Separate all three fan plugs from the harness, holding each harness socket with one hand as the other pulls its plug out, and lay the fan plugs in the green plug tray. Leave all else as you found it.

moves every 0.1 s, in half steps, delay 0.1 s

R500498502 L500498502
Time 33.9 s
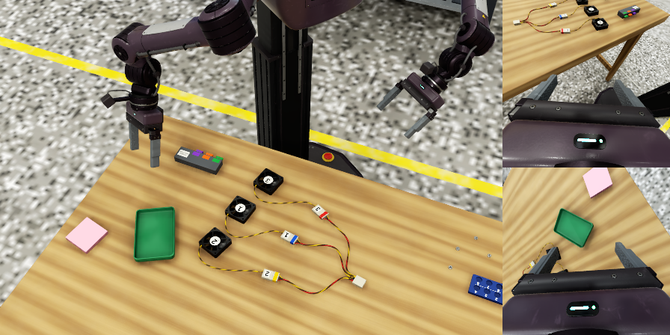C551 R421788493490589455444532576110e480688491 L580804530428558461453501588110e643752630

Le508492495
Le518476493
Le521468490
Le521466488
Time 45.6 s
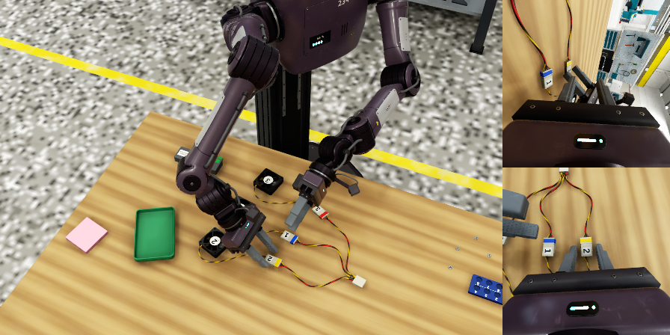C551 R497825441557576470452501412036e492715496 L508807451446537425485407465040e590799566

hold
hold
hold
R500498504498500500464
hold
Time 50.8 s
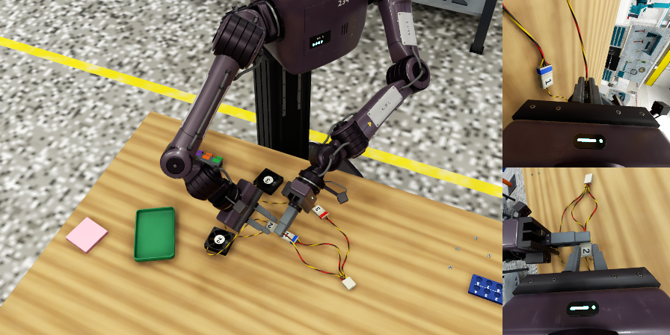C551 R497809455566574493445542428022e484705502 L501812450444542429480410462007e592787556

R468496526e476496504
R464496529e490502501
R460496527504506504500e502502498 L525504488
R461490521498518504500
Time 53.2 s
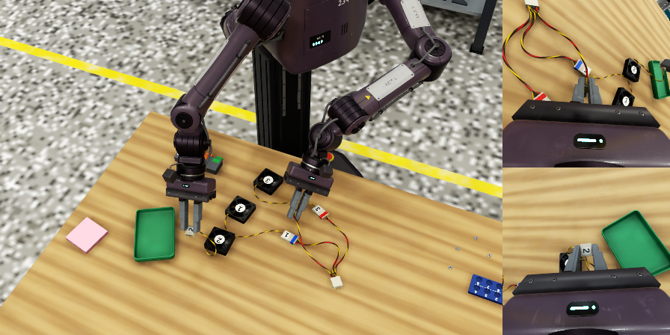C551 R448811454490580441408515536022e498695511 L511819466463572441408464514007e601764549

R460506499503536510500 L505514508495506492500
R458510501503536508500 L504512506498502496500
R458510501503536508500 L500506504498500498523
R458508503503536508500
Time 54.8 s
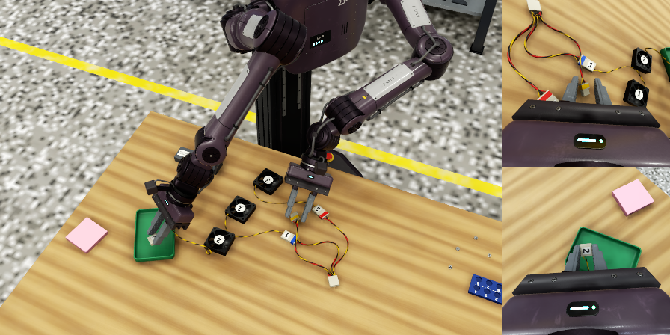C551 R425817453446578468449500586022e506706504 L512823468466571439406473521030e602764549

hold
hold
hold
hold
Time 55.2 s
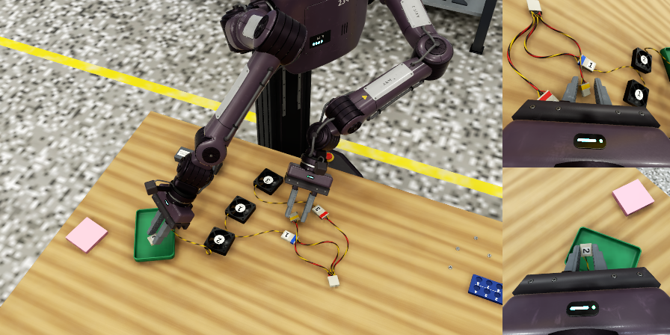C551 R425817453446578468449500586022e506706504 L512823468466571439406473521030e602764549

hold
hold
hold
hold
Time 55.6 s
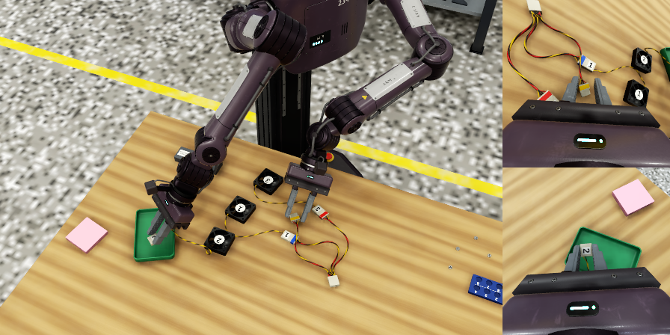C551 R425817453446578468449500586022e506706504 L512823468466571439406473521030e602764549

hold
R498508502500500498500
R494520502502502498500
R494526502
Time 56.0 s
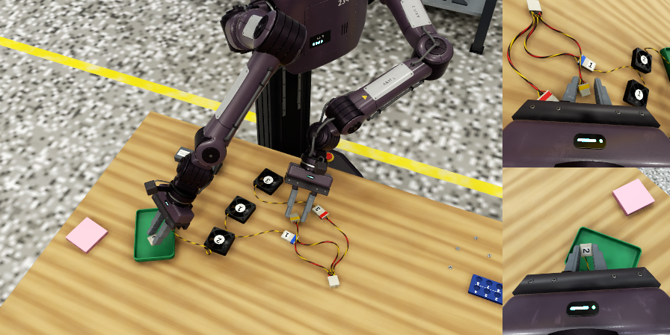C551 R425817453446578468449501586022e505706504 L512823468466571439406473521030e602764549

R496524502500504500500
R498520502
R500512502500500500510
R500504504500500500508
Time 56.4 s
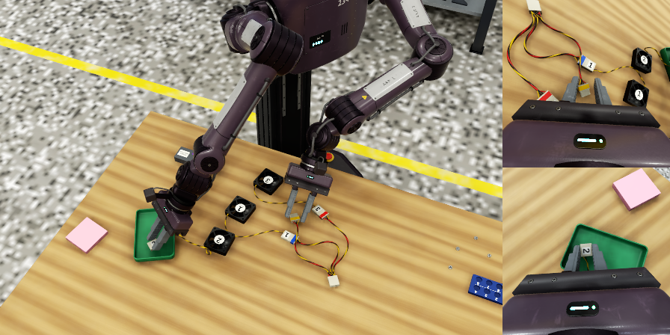C551 R424823452446578470451500587022e504711501 L512823468466572439406473521030e602764549

hold
R500498502
hold
hold
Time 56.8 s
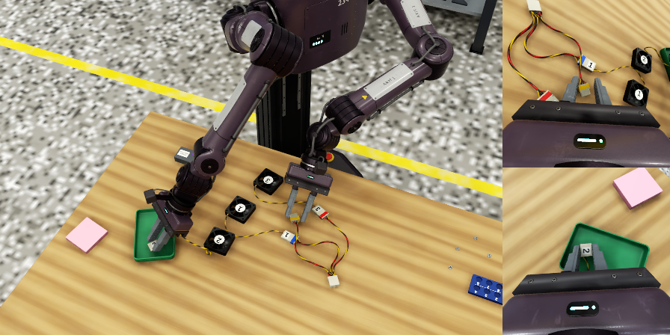C551 R424824452446579470451500587030e504711500 L512823468466571439406473521030e602764549

hold
hold
hold
hold
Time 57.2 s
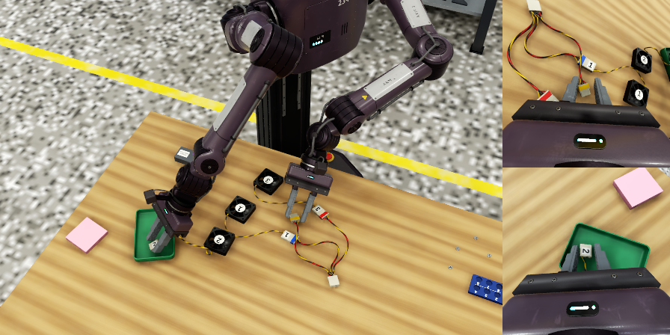C551 R424824452446579470451500587030e503711500 L512823468466571439406473521030e602764549

hold
hold
hold
hold
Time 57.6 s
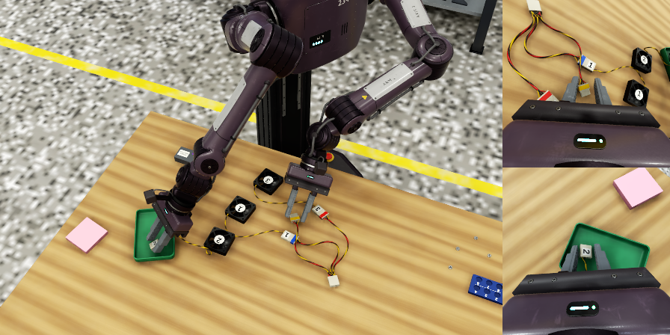C551 R424824452446579470451500587030e504711500 L512823468466571439406473521030e602764549

hold
hold
hold
hold
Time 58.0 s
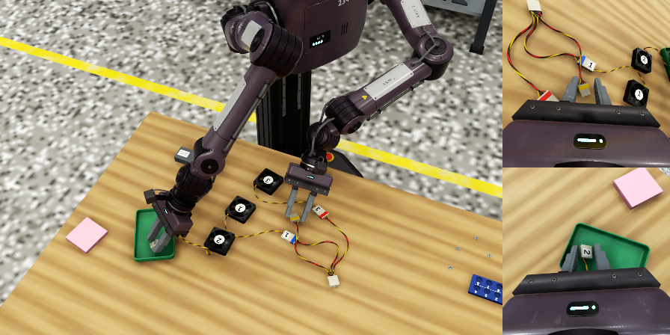C551 R424824452446579470451500587030e504711500 L512823468466571439406473521030e602764549

hold
hold
hold
hold
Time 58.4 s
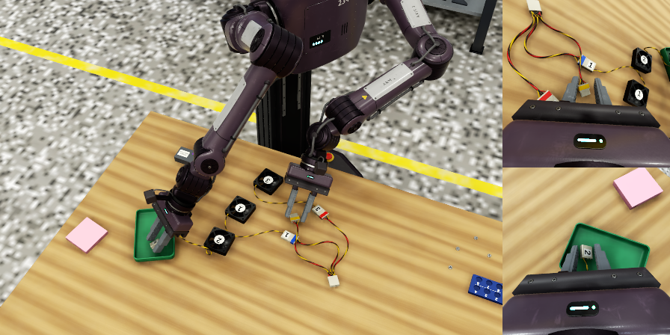C551 R424824452446579470451500587030e504711500 L512823468466571439406473521030e602764549

hold
hold
hold
hold
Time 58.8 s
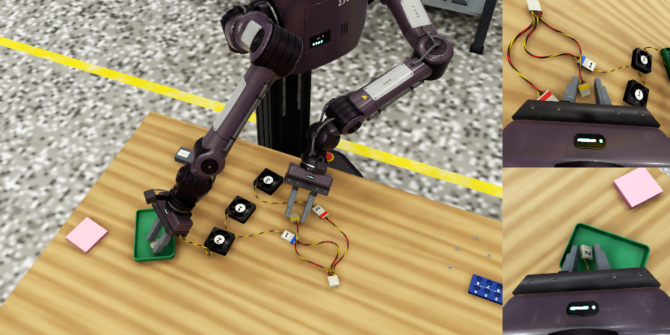C551 R424824452446579470451500587030e504711500 L512823468466571439406473521030e602764549

hold
hold
hold
hold
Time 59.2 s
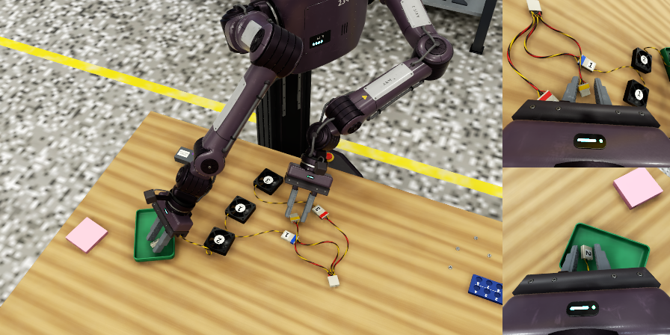C551 R424824452446579470451500587030e504711500 L512823468466571439406473521030e602764549

hold
hold
hold
hold
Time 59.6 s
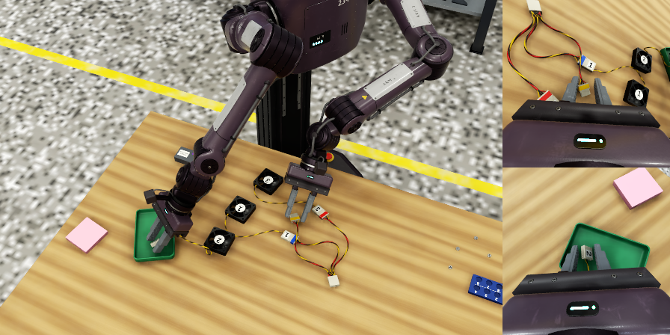C551 R424824452446579470451500587030e504711500 L512823468466571439406473521030e602764549

hold
hold
hold
hold
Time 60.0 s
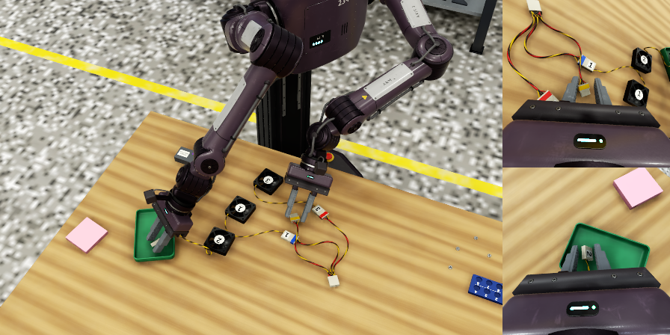C551 R424824452446579470451500587030e504711500 L512823468466571439406473521030e602764549

hold
hold
hold
hold
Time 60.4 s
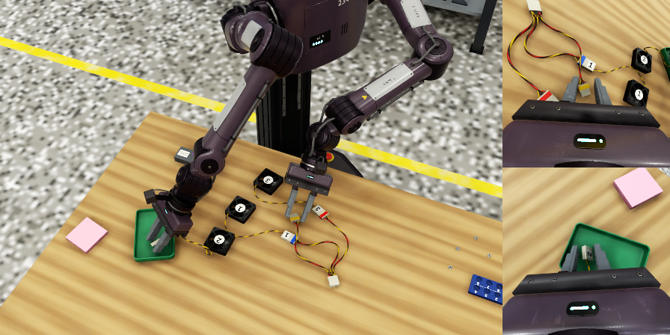C551 R424824452446579470451500587030e504711500 L512823468466571439406473521030e602764549

hold
hold
hold
hold
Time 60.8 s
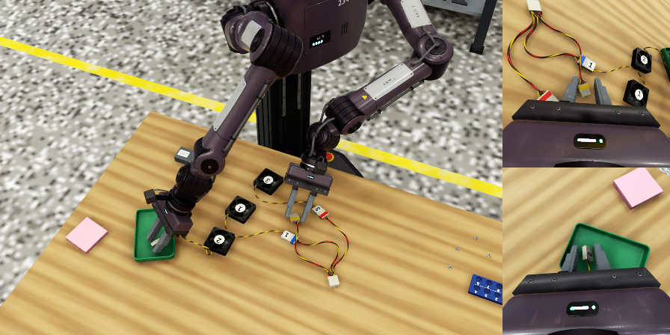C551 R424824452446579470451500587030e504711500 L512823468466571439406473521030e602764549

hold
hold
hold
hold
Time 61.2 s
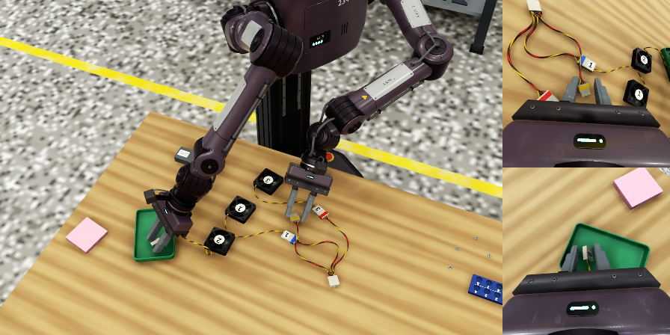C551 R424824452446579470451500587030e504711500 L512823468466571439406473521030e602764549

hold
hold
hold
hold
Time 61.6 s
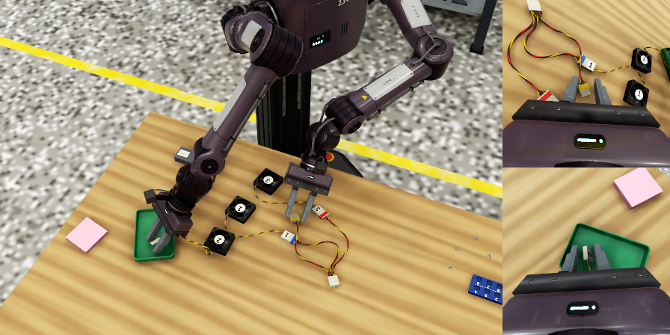C551 R424824452446579470451500587030e504711500 L512823468466571439406473521030e602764549

hold
R504480506 L505480508
R513462507498498500500 L507464512500500502500
R531454506498486500500 L513458511507496512500
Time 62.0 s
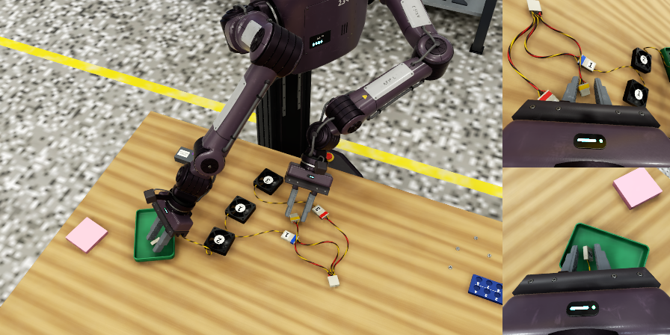C551 R424823453446579470451500587030e504710501 L513821468466571439406473521030e602763549

R548458502500474500500 L517460507512490521500
R556468500500468500500 L518470501514486525500
R560480496500466500514e518480525 L514482497516486527510
R560486496500464500500 L514486495516486529500
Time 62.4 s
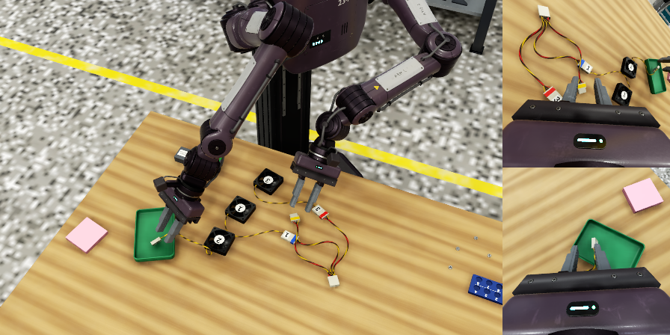C551 R434814453452578461437500578030e510703508 L516813469460571442409460512030e607763551

R560486496498464500500 L514486495516486529500
R560486498498464500500 L516486495516486529500
R562486499498464500500 L516488495516486529500
R562488501500464498500 L516488495516486527500
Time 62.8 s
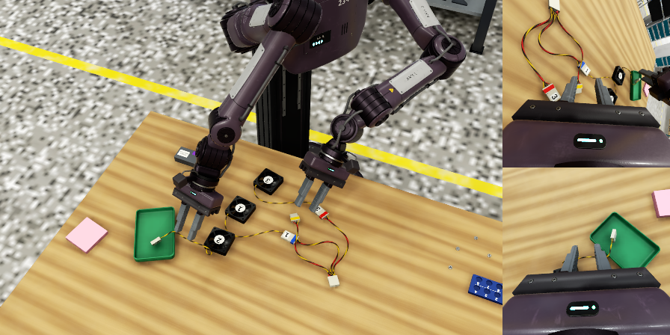C551 R447812451464578449419501558037e514699514 L519811468451568446420440497040e611768553

R562490503500464498500 L514486495516486527500
R561494508498464500500e503488514 L514486495514486527500
R563496511498464500500 L516488495514486529500
R563498515500464500500 L516486495516486529500
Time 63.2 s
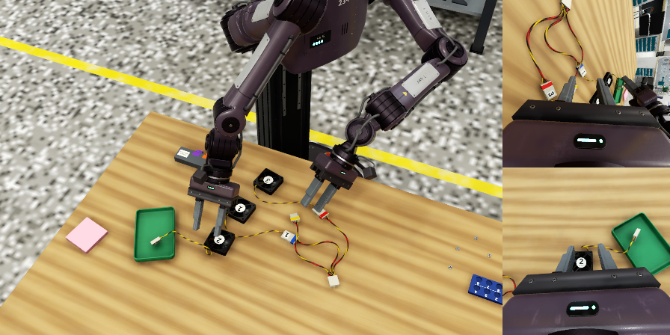C551 R460810452479578440406501533044e516696518 L522808466443564448436426480040e613772556

R564500519500462500500 L518486495516486527500
R566502521500462498500 L516486495514486527500
R566506523500464498500 L514486495514488527500
R566508527498464500500e496500500 L512488495512490523500
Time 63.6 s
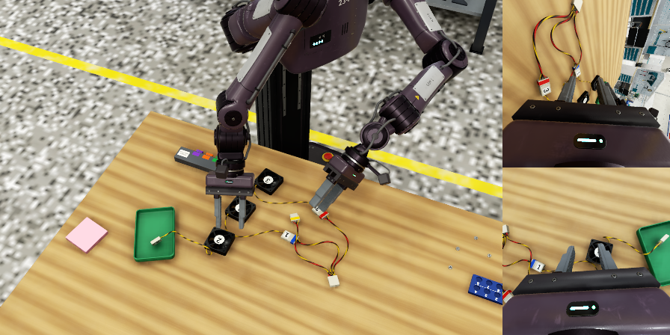C551 R475810455497577437400501506044e517695521 L526805464436557449456418465040e615777559

R566510531498464500500 L510490497509492517500
R567512533500464498500 L508494499507494512500
R565514535500464498500 L506494500505496508500
R565516537498464500500
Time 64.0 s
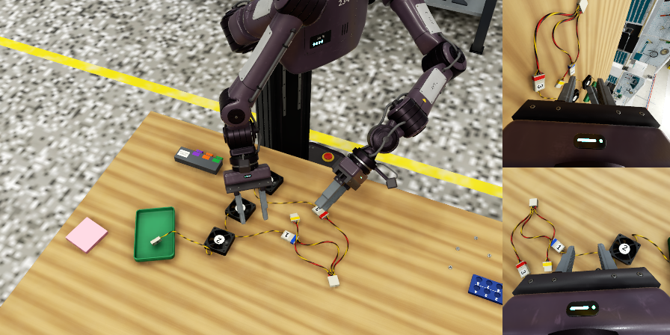C551 R489813461515577438402501478044e517695521 L528804463431551449470416456040e615780561

R567516537500464500500
R567514537500464500500e499508490
R563512537498464500500
R548510531500472498500
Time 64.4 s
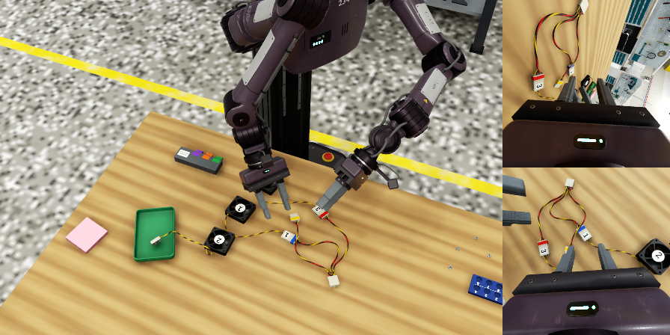C551 R504816469531577444412500452044e518697519 L528803462431551449472416455040e615780561

R532506520500482498500
R517502511
R504500506500498500500
hold
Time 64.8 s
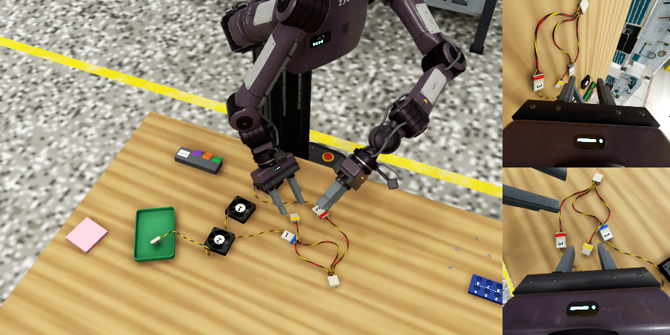C551 R512818473539576449420501440044e518698518 L528803462431551449472416455040e615780561

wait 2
R500498502
R502502498500502500497
R505510492500504500500
R507520487500506502500
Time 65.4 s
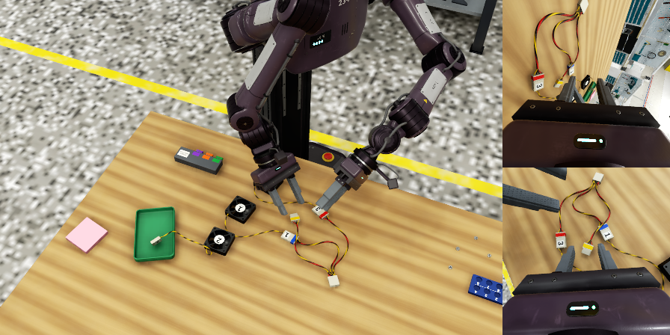C551 R512819473539576449420501440044e518698518 L528803463431551449471416455040e615780561

R507526485498508502500
R507522487498506500500
R504516496
R500510500
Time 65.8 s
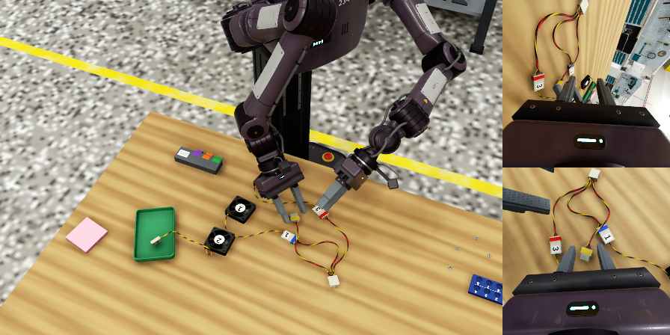C551 R513824469536576447417500444041e521702516 L528803462431551449472416455040e615780561

hold
R500500502
R500500504500500500460
hold
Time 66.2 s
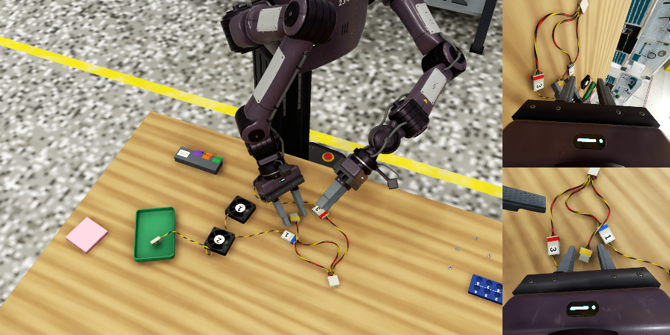C551 R513826469536576447417500444041e522704515 L528803462431551449471416455040e615780561

R500498502
hold
hold
hold
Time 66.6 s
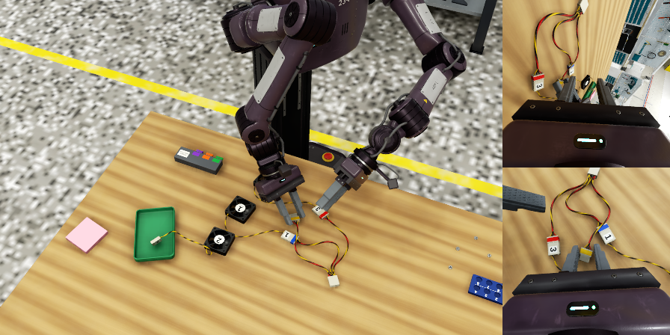C551 R513826469536577447417500444026e521704515 L528803462431551449472416455040e615780561

R500494504
R500480504
R498466500
R489462483500490500500
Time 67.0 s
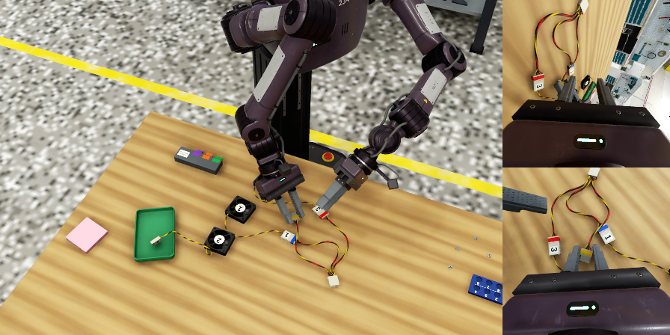C551 R513824469536576447417500444025e522703516 L528803462431551449472416455040e615780561

R477466462500478500500
R468482448500472500500
R464494443500468500500
R462498441500466500500
